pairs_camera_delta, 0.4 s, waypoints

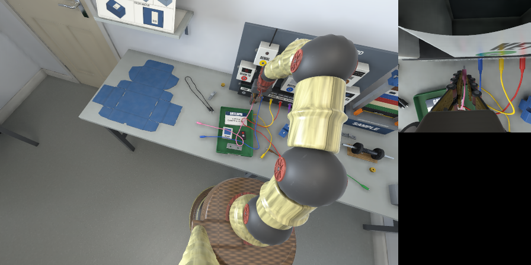R 326 -190 1011, 5 27 96, 95 28 -13, 10. Base. Camera 909, 0 -43 -90

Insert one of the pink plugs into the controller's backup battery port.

position x=-7 y=-13 z=+5 rotation rx=+0.0 ry=-0.2 rz=-0.4 grip=-10 | base forward=+0 left=+0 turn_left=+0.0
